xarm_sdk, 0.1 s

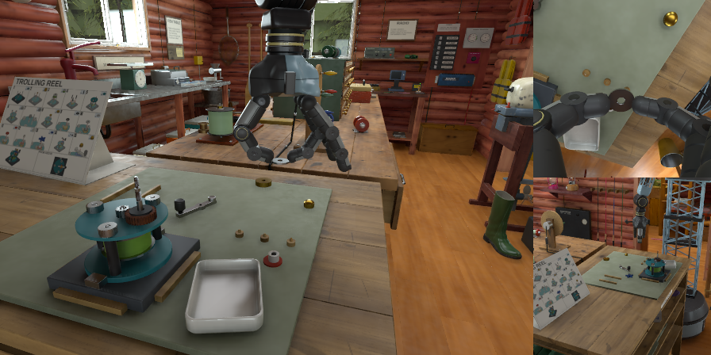R 649 -155 1052, 0 0 -100, -94 -34 0, 23, tips 0 -25 158, 30 106 170, 0 21 160, -30 106 170. Camera 551 377 1223, 21 -91 -35, -97 -23 1
arm.set_servo_cartesian([649.1, -154.7, 1051.8, -179.9, -0.1, -70.3])
arm.set_gripper_position(128)
arm.move_thumb(0.0, -25.3, 158.0)
arm.move_index(30.3, 105.8, 170.4)
arm.move_middle(0.0, 21.0, 160.4)
arm.move_ring(-30.3, 106.0, 170.3)

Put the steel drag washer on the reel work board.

arm.set_servo_cartesian([633.9, -169.5, 1005.1, -180.1, 0.2, -71.9])
arm.set_gripper_position(46)
arm.move_thumb(0.0, -23.1, 156.4)
arm.move_middle(0.0, 17.2, 158.2)
arm.move_ring(-30.3, 105.5, 170.4)
